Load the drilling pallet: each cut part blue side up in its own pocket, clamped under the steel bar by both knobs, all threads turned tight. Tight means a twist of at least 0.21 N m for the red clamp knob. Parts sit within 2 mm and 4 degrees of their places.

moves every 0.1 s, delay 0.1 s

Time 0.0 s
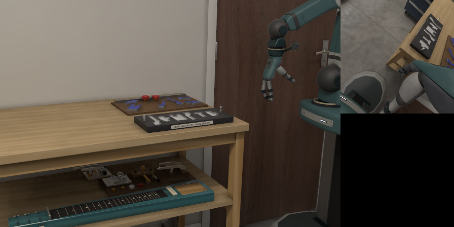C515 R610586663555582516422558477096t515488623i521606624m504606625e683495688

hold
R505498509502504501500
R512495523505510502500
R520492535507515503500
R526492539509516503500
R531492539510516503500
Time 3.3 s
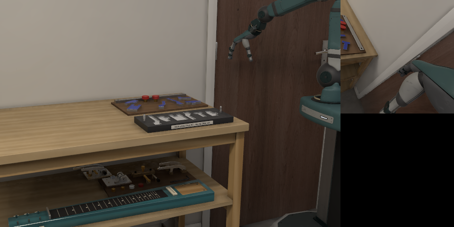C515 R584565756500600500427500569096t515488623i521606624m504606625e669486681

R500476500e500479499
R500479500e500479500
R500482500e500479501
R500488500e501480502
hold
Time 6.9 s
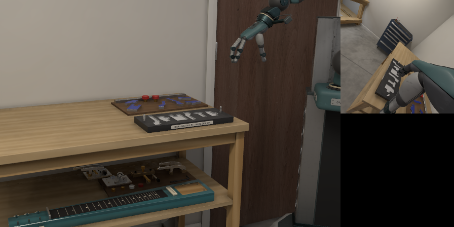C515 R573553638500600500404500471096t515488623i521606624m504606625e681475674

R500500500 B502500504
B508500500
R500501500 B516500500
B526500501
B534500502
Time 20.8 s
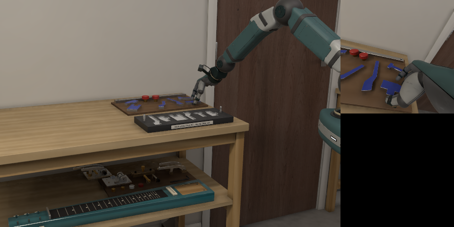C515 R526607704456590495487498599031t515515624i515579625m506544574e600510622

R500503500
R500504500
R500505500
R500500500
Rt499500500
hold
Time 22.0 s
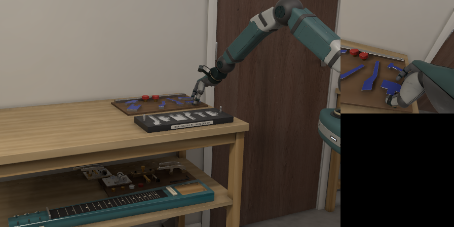C515 R526607703456590496487498599030t515516624i515578625m506544574e600510621

Ri500488500
Rt499503500i500498500m500500499
Rt499501499i500500499m500500498
Rm500500497
R500500500500499499500t500504499i501496499m500500497
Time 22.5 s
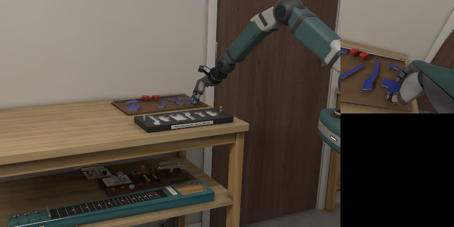C515 R526608703456590496487498599021t516522624i515572625m506544573e600509621

R499499501498495495500
R498499502497491491500i500496500
R498499502496488489500t500503500
R498499501496487488500
R498500501497486488500
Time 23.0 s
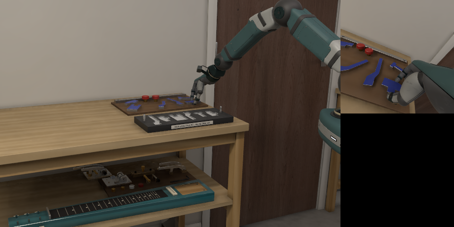C515 R526607703471595493471498596020t516523624i515571625m506544571e599511622

R497500501498486488500
R497500501498486489500
R498500501499486489500
R498500500500486489500
R498500500500486489500
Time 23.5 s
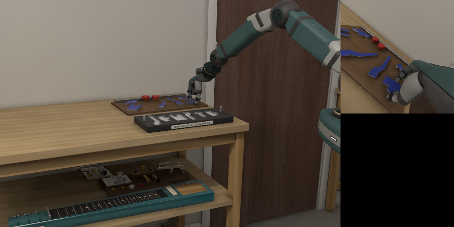C515 R526607703490599497447497585019t516523624i515571625m506544571e597513622

R497500500500486489500
R497500500501486489500
R498500500502486490500
R498500499502486490500
R497500499503486490500
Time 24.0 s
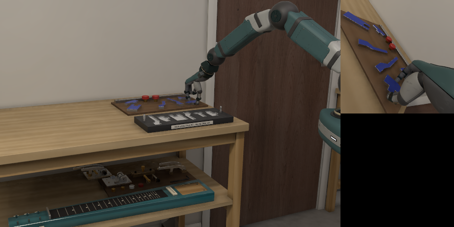C515 R525607703505600508427498569019t516523624i515571625m506544571e596513622

R497501499503486489500
R498501499504486489500
R498501499505486490500
R498501498505487490500
R499501498505487490500
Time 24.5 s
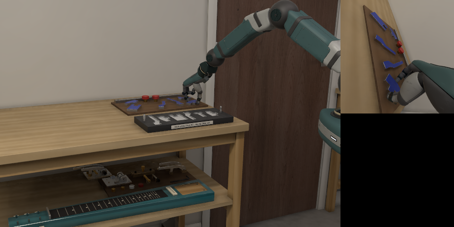C515 R525607702512596527412498548019t516523624i515571625m506544571e596512620

R499502498506487490500
R498502498507487490500
R498502497508487490500
R499502498509488490500
R499502498510489490500
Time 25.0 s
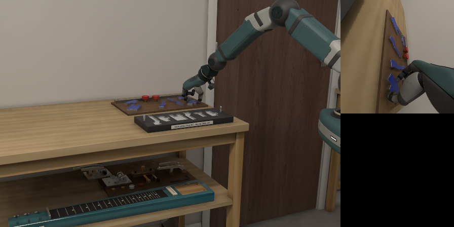C515 R525608702512587549404498526019t516523624i515571625m506544571e596510618

R498502497510489490500
R498503497510490490500
R499502498510491491500t500502500i501498500
R500502499507494494500t500501500i500499500
Rt500499500i500501500
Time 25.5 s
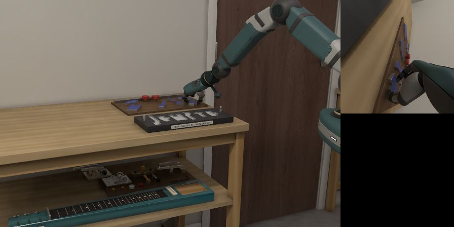C515 R525608702506573568401499510019t515523624i515571625m506544571e596509617

Rt500497500i499503500
R500500500500500500500t501495500i500504500
hold
hold
hold
Rt501498500
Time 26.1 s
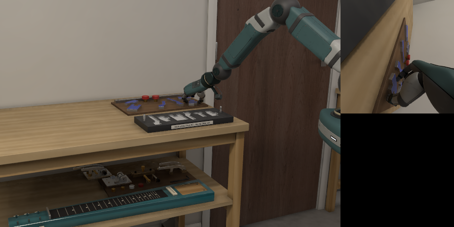C515 R525608702506572569400499509027t515518624i515576625m506544571e596509617

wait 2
R500494500498501501500t501487500i500511500m500500502
R500489501496503503500t501475499i500520500
R500487502493506507500t500479500i500518500m500500503
R501492502490509509500t499490500
R501494502489511511500t499500500
